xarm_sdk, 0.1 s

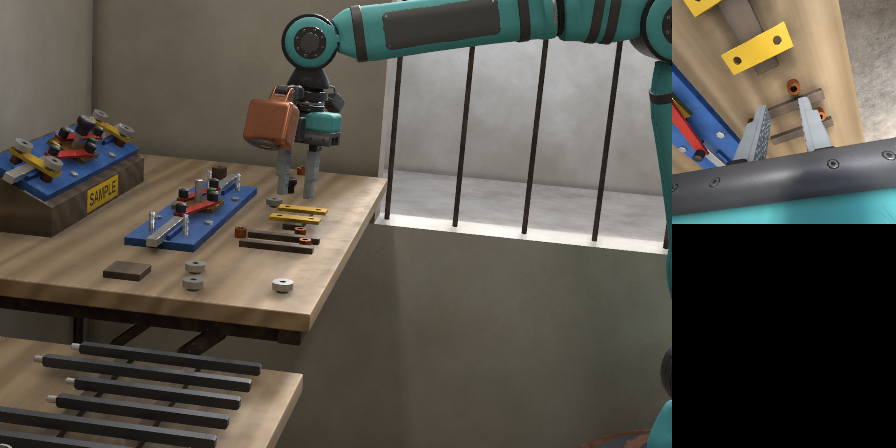R 729 229 75, 1 8 -100, -100 9 0, 32. Camera 250 1839 447, 24 -94 -24, -96 -26 7
arm.set_servo_cartesian([728.7, 228.6, 74.8, -179.7, 4.5, -94.9])
arm.set_gripper_position(245)

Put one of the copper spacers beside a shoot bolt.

arm.set_servo_cartesian([715.5, 231.8, 47.0, -180.2, 4.9, -95.7])
